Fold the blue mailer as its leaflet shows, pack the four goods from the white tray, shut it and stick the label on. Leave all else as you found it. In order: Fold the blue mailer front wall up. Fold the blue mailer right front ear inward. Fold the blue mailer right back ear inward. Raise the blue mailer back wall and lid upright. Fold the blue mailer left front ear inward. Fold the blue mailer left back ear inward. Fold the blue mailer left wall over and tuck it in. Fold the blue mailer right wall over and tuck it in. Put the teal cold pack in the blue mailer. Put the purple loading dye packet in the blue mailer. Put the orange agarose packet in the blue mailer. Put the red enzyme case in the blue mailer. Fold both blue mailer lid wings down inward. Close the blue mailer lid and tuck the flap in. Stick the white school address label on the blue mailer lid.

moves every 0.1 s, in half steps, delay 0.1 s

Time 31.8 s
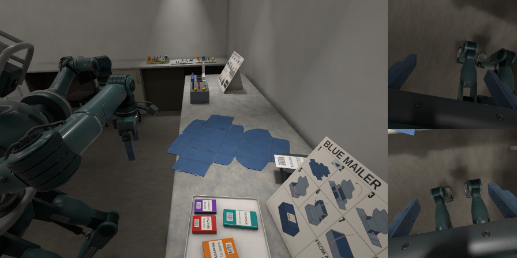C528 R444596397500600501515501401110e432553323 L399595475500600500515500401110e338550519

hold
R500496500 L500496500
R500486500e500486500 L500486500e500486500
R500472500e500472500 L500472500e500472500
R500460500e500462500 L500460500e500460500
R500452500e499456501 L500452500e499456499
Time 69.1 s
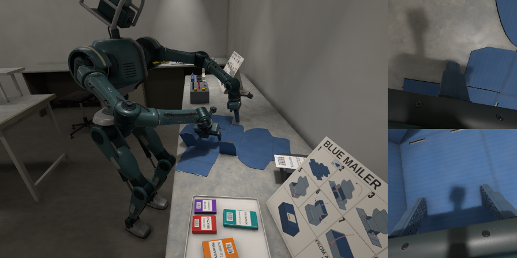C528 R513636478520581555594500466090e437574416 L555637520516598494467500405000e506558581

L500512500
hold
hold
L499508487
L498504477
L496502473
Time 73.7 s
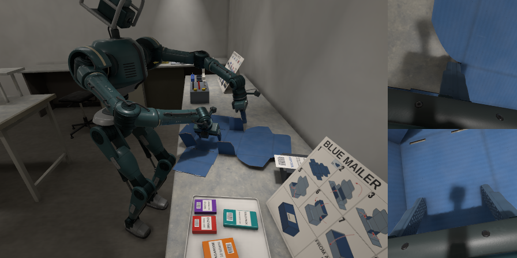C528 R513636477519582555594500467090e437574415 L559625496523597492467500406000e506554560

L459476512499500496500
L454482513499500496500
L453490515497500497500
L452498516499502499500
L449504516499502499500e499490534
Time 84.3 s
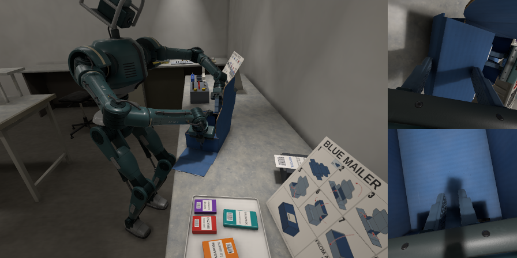C528 R507635463517587546594499467021e431569408 L525617506490578438471438427064e500554605

L499508476530496482500
L498510477530496482503e523464440
Re500508503 L500518483530498482500
L503524492529498486500
L504526499529498486500
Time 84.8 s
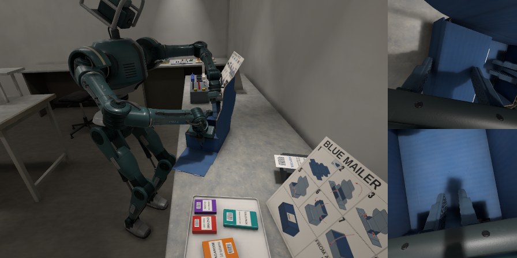C528 R507635463517587546594499467021e431569408 L523619500507592461465466413064e505544590

L507524499529498486495
L510524499527498482500
L514524500523500481489
L514524503515500483500
L514522503507500487490
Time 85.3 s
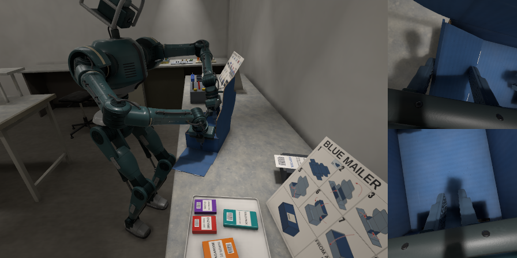C528 R507635463517587546594499467021e431568408 L525625500524596486463496407051e508542575

L513522505503500489500
L514520506500500492490
L513520510499500496487
L511520512500500497490
L510518513503500497486
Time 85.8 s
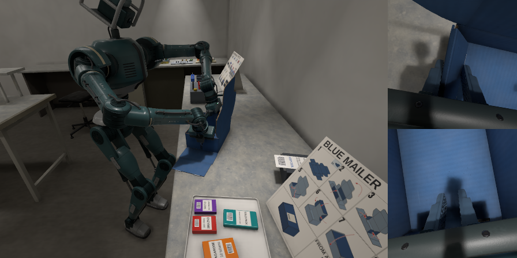C528 R507635463517587546594498467021e431568408 L528630502531594487464500407029e508544575

L508518514
L510520516504500499500
L511520517507498499484
L508514514
L507512513
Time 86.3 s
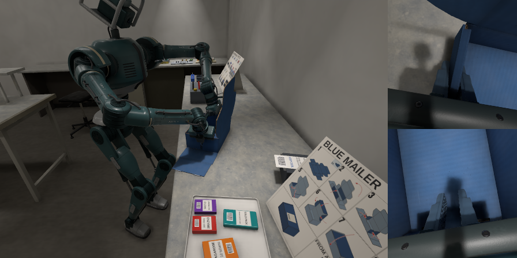C528 R507635463517587546594498467021e431568408 L529632503533594488463501407010e508545576

hold
hold
L507518513
L507526513e500504492
L507534513e500508489
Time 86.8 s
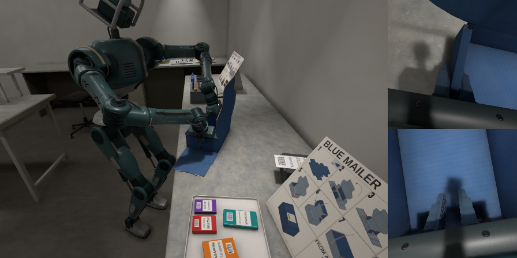C528 R507635463517587546594498467021e431569408 L529632504533594488463500407008e508546576

L507542513507500499510
L507542513507500499505
L507542513
hold
L510522507506498497512
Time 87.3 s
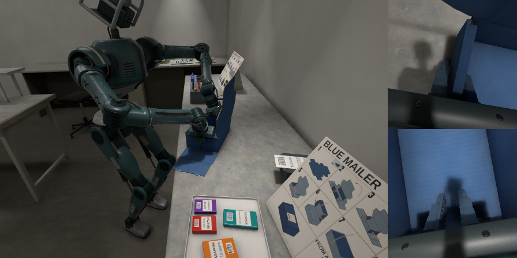C528 R507635463517587546595498467021e431569408 L529635504532594489463502407014e508546575

L510526507507498496500
L510530507507500496500
L510534507507500496500
L510538507509498495500
L510544507
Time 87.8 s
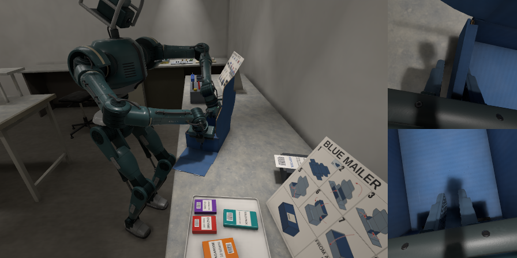C528 R507635463517587546595499468021e432569408 L529636505533594493463506407026e508546574

L508548506
L510550504503500497500
hold
L511548506
hold
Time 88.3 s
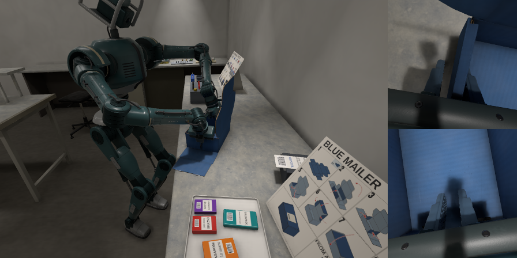C528 R507635463517587546595499468021e432569409 L529636505532594494463507407026e508547573

L511546506503498494490
L513540505502498490500
L514534503500498489500
L515528505500498486500
L517524503502498484500
L515528505
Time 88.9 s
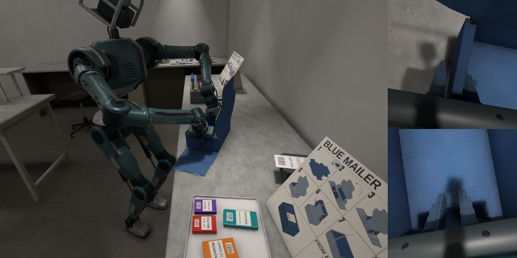C528 R507635463517587546595499468021e432569408 L529636505534594492462505408017e508547574

L514532506
L513538505
L511542506
L511542506
hold
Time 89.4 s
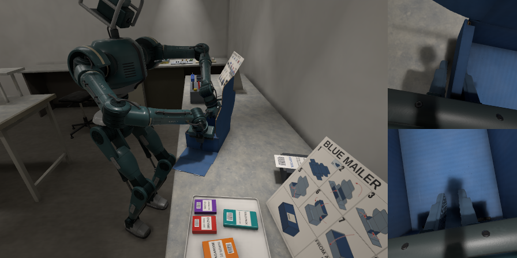C528 R507635463517587546595499468021e432569408 L530635505536593491462506408017e508547574

hold
L515536507507496487516
L517530509510496485500
L518524507512498480500e499508470
L518522507510498482500e499506473
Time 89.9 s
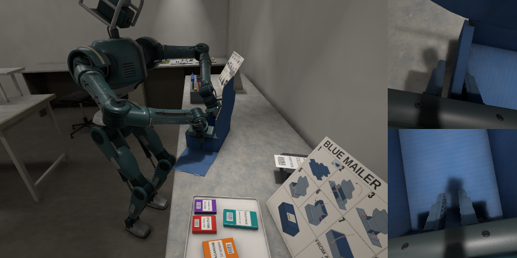C528 R507635463517587546595499468021e432569408 L530635505539592494462510408028e508547573

L514528506507498487500e499514479
L511536503503498492500e499518484
L510542502
L508548503
L508550503
